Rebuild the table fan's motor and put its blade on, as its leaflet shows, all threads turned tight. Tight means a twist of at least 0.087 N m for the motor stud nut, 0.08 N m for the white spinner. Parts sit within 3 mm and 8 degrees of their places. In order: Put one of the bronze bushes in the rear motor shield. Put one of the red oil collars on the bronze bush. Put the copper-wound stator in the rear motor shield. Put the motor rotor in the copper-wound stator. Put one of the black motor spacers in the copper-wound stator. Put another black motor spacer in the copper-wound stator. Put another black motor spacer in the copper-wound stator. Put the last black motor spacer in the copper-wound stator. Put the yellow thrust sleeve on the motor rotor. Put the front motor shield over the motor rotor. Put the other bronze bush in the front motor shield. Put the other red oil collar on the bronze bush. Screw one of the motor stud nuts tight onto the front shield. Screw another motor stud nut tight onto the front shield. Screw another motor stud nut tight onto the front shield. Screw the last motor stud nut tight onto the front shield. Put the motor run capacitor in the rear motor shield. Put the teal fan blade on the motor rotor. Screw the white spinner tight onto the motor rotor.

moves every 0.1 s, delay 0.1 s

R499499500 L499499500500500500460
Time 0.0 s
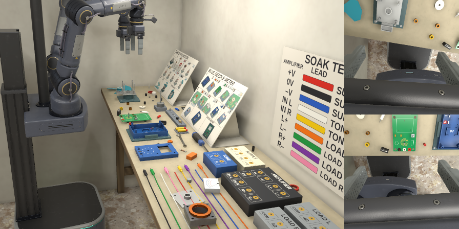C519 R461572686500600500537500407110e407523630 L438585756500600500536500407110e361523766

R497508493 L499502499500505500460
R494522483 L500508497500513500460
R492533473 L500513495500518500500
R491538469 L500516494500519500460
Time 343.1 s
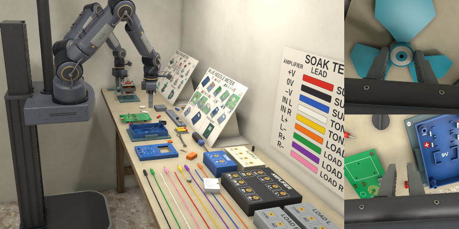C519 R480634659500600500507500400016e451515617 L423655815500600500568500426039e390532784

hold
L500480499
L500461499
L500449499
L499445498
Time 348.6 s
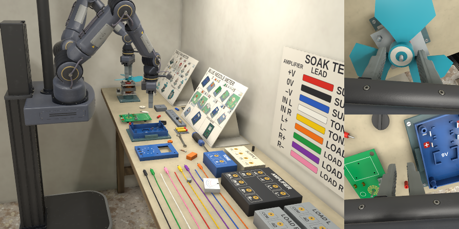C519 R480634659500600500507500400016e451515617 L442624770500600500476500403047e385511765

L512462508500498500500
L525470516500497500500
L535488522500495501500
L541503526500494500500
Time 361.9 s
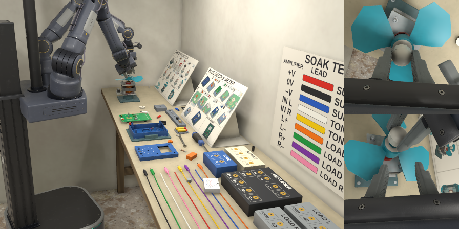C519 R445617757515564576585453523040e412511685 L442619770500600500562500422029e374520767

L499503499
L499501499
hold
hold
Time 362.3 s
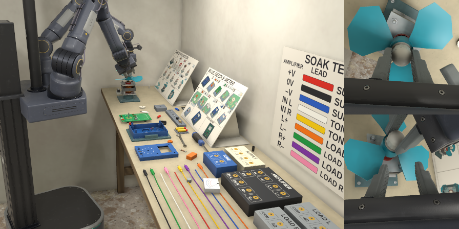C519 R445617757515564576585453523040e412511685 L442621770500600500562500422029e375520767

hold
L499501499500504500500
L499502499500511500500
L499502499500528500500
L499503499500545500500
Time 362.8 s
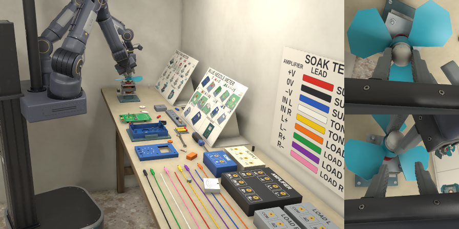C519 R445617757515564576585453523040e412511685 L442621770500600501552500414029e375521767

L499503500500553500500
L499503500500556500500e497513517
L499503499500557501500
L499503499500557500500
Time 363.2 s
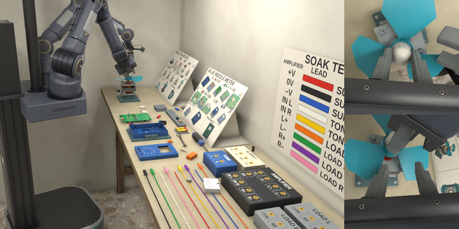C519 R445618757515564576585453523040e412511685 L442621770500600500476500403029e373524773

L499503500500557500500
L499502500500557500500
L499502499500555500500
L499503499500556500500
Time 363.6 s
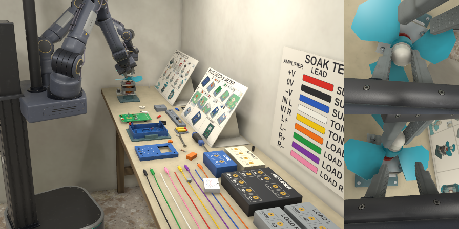C519 R445617757515564576585453523040e412511685 L442621770500600500412500453029e371528778

L499503499500556500500e499514514
L499502499500556500500
L499502500500555500500
L499502499500557500500
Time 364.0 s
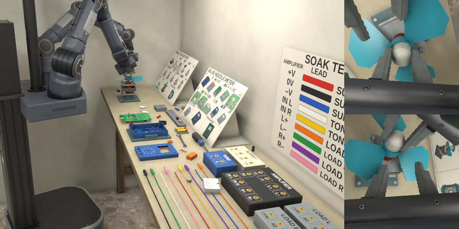C519 R445617757515564576585453523040e412511685 L442621770500600500406500533029e370532783

L500502499500557500500
L500502499500556500500e499516511
L499502499500557500500
L499502500500552500510
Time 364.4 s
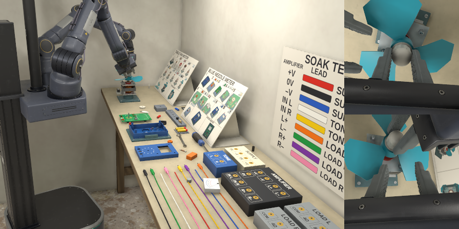C519 R445617757515564576585453523040e412511685 L442621770500600500462499592029e369537787

L499502500500533500508
hold
L500502499500502500500
hold
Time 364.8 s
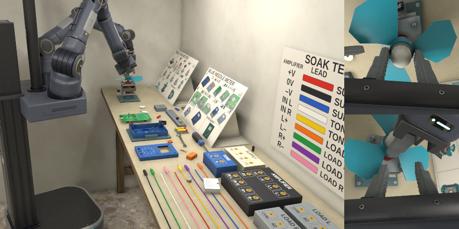C519 R445617757515564576585453523040e412511685 L442622770500600501500499600039e369540789

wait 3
L499499499
hold
hold
L499499499500477500500
L500499499500455499500
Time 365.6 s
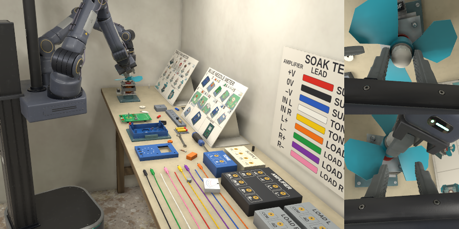C519 R445617757515564576585453523040e412511685 L441622770500600500496500600037e369540789

L500498499500447499500e501492494
L499499499500446500500
L499499499500445500500
L500498499500445500500
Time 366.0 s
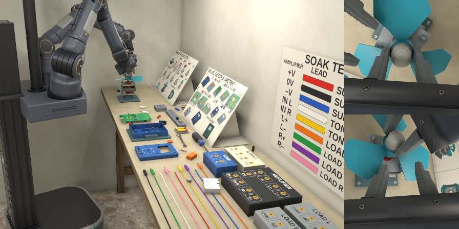C519 R445617757515564576585453523040e412511685 L441622770500600500426500568037e369536786

L500499499500446500500
L499499499500446500500e503492492
L499499499500445500500
L499499499500447500500
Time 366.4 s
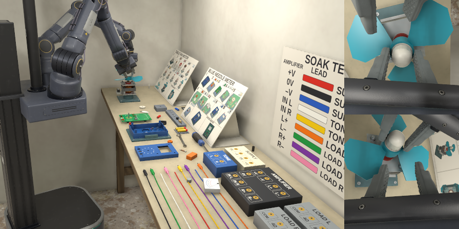C519 R445617757515564576585453523040e412511685 L441622770500600500400500493037e370531782

L500499499501446500500
L499499499501447500500
L500499499500446500500
L499499499500446500500e504494491
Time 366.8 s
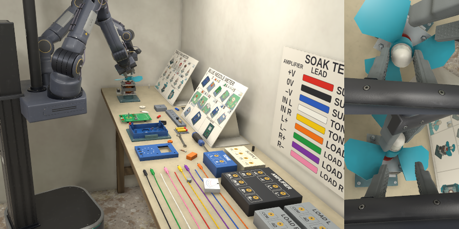C519 R445617757515564576585453523040e412511685 L441622770500600501437501422037e372527777

L500499499500446500500
L499499499500446500500
L499499499500446500500
L499499499500447500500
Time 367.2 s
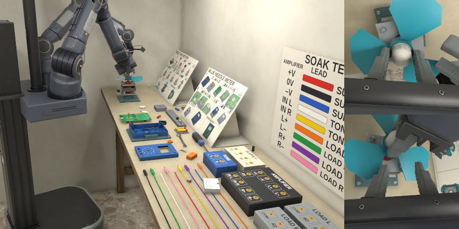C519 R445617757515564576585453523040e412511685 L442621770500600500513500401037e374523772

L499499499500446500500
L500499499500446499500
L500499499500446500500
L499499499500446500500e505496488
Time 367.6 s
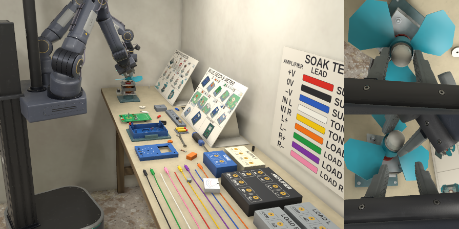C519 R445617757515564576585453523040e412511685 L442621770500600500582500442037e376520766

L499499499501447500500
L499498499500446500500
L500499499500446500500
L500499500500445500500
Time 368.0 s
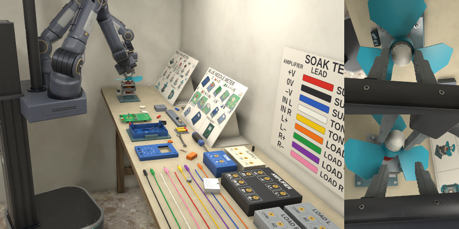C519 R445617757515564576585453523040e412511685 L441621770500600500598500519037e378517760

L499499499500447500500
L499499499501446500500
L499499499501447500500e506499486
L499499499500447500500
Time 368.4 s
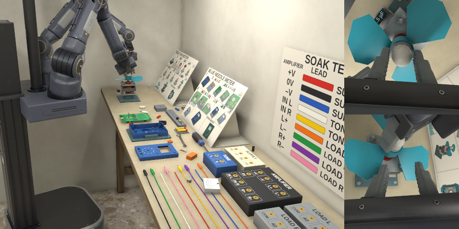C519 R445617757515564576585453523040e412511685 L442621770500600500553500585037e381516752

L499500500500446500500
L499499499500450500500e512500472
L500499499500469499500
L500499499501490500500
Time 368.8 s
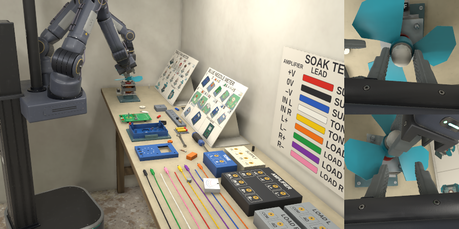C519 R445617757515564576585453523040e412511685 L442621770500600500482500598037e384515744

hold
L499499500500500500463
L499499499
hold
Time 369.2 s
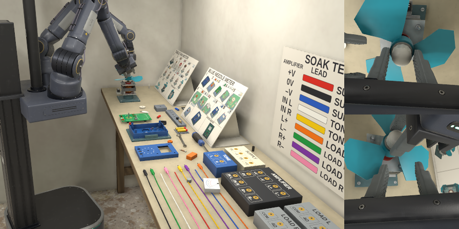C519 R446617757515564576585453523040e412511685 L442621770500600500477500597037e385515742

hold
hold
hold
hold
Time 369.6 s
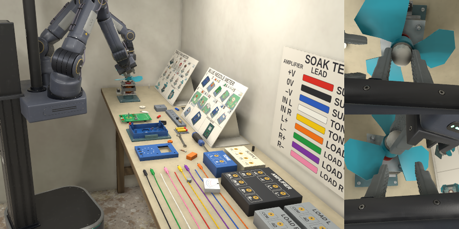C519 R445617757515564576585453523040e412511685 L442621770500600500478500597029e385515742

hold
hold
hold
L499501500500504500500e503502498
L499502500500511500500e504502496
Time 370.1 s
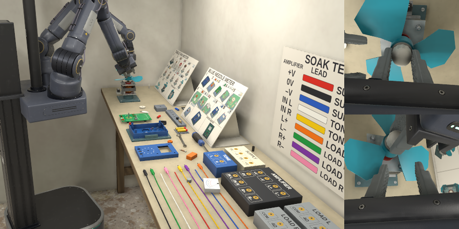C519 R445617757515564576585453523040e412511685 L442621770500600500478500597029e385515742

L499503499500528500500
L499503499500545500500
L499503500500552500500
L499503500500553500500
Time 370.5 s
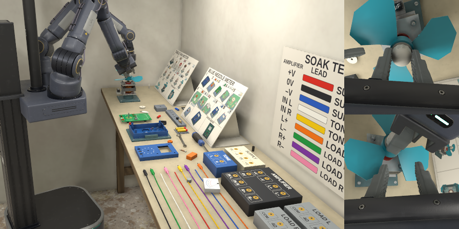C519 R445617757515564576585453523040e412511685 L442621770500600500518500598029e385515743

L499503500500553500500
L499503500500553500500
L499503499500555500500
L499503499500554500500
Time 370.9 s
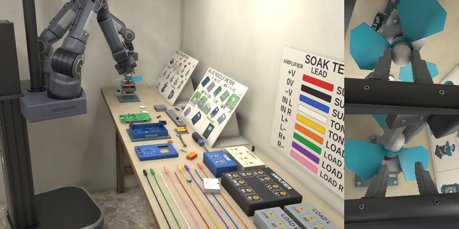C519 R445617757515564576585453523040e412511685 L442621770500600500582500557029e382516751

L499503499500554500500
L499503500499554500500
L499503500499554500500
L499503499500554500500
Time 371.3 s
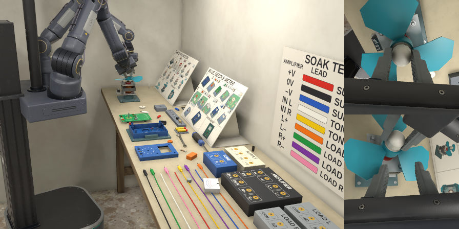C519 R445617757515564576585453523040e412511685 L442621770500600501598500479029e379517757

L499503499500553500500
L499503499499554500500
L499503499499555500500
L499503499500554500500
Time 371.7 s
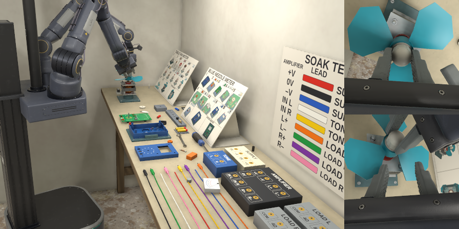C519 R445617757515564576585453523040e412511685 L442621770500600500553500415029e376519764

L499503499500554500500
L499503499500554500500
L499503499500554500500
L499503499500554500500e496512517
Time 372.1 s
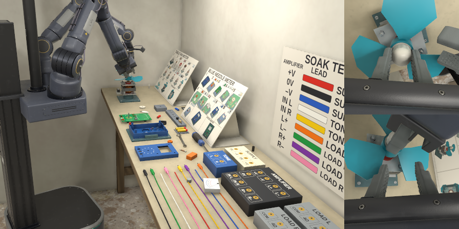C519 R445617757515564576585453523040e412511685 L442621770500600501475501403029e374522770

L499503499500555500500
L499503499500555501500
L499503499500554501500
L498503500500555500500
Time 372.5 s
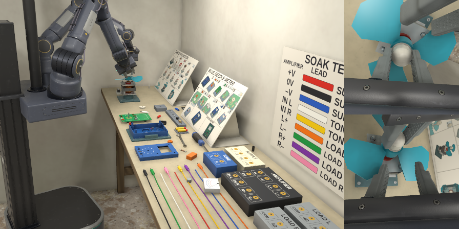C519 R445617757515564576585453523040e412511685 L442621770500600500413500450029e373526775

L498503500500553500500
L499503500500554500500
L499503499500555501500
L499503499500554500500
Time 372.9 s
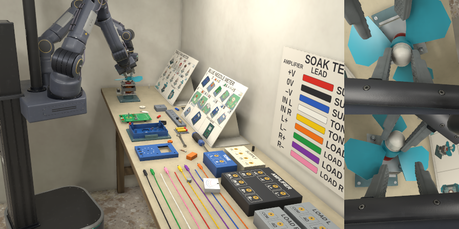C519 R445617757515564576585453523040e412511685 L442621770500600500404500528029e371530780

L499503500500554500500e498515513
L499503500500555500500e498520516
L499503500500554500500
L499503500500550500510
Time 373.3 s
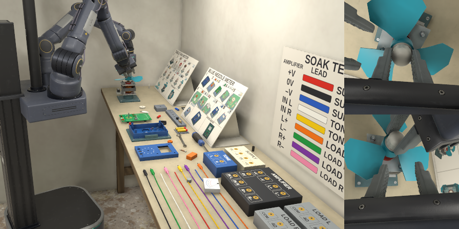C519 R445617757515564576585453523040e412511685 L442621770500600500454500589029e370535785

L499503499501532500508
L499503499501512500500
hold
hold
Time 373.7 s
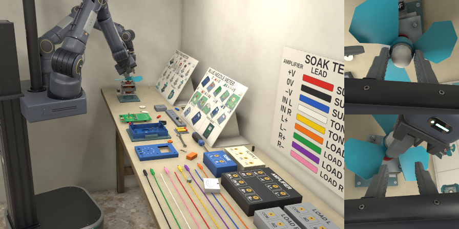C519 R446618757515564576585453523040e412511685 L442622770500600500500500600039e369538788

hold
hold
hold
L499499499500478500500
L499499499500455500500e501494495
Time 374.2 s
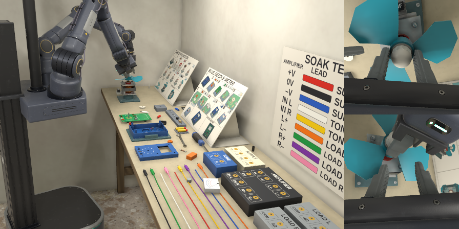C519 R445617757515564576585453523040e412511685 L442622770500600501500499600037e369538788

L500498499500446500500
L500499499500445500500
L499499499500446499500
L499499499500445499500
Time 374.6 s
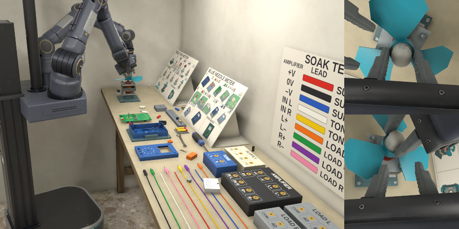C519 R445617757515564576585453523040e412511685 L442622770500600500433500574037e370535784

L499498499500444500500
L500499499500445501500
L500499499500445500500e504493491
L499499499501446500500
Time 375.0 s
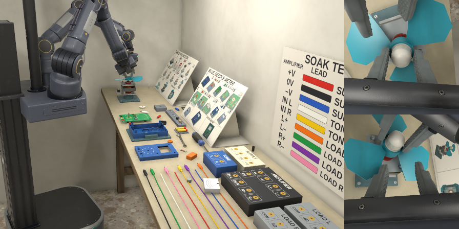C519 R445617757515564576585453523040e412511685 L441622770500600500400500501037e371529780

L499499499500445500500
L500499499500446500500
L500499499500445500500
L499499499500445500500
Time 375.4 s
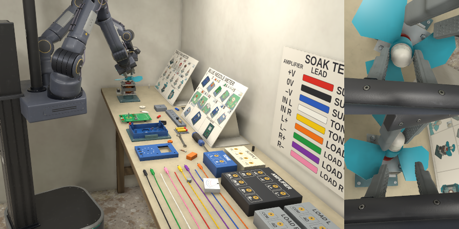C519 R445617757515564576585453523040e412511685 L442622770500600500431500428037e373525775

L499499499500446500500
L499499499500445500500e505494489
L499499499500446500500
L499499499500446500500
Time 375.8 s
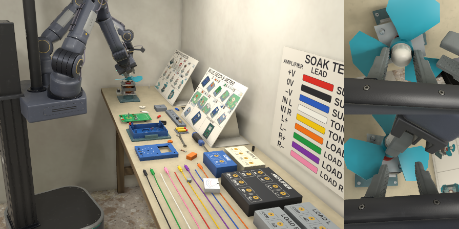C519 R445617757515564576585453523040e412511685 L441622770500600500506500400037e374522769

L500499499501446500500
L500499500501446500500
L499499499500445500500
L499499499500446500500
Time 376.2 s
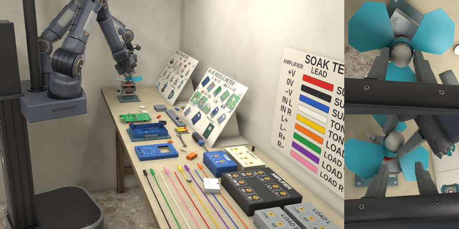C519 R445617757515564576585453523040e412511685 L442622770500600501578500437037e377519763

L499498499500446500500e505497488
L500499499500445499500
L500499500500446499500
L499499499500445500500
